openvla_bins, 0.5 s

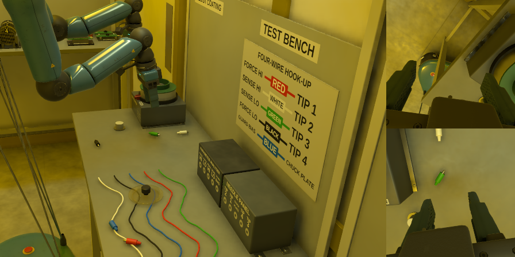R -144 -97 1481, 11 86 50, 39 42 -82, 50. L -247 -291 1776, -5 90 42, 72 33 -62, 94. Base. Camera 709, 5 -90 -43

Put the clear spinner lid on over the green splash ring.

125 186 53 127 133 130 135 128 128 128 128 128 128 255 128 128 128
